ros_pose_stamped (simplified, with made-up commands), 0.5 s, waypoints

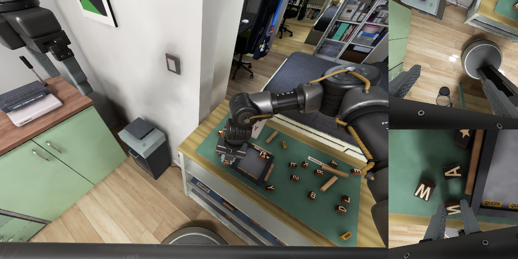R 449 -137 35, 0 1 -100, -29 -96 0, 25. L 410 271 449, 0 0 -100, -52 -86 0, 110. Camera 127 1 628, 64 1 -77, 1 -100 0
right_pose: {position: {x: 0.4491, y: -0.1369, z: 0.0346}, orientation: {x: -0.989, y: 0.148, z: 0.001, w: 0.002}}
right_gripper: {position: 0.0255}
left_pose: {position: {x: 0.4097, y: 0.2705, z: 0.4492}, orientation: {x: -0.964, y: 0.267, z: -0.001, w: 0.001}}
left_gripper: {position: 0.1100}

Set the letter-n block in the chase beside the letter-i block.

right_pose: {position: {x: 0.4540, y: -0.1527, z: 0.0693}, orientation: {x: -0.997, y: 0.081, z: 0.001, w: 0.002}}
right_gripper: {position: 0.0135}
left_pose: {position: {x: 0.4098, y: 0.2703, z: 0.4492}, orientation: {x: -0.964, y: 0.268, z: -0.001, w: 0.001}}
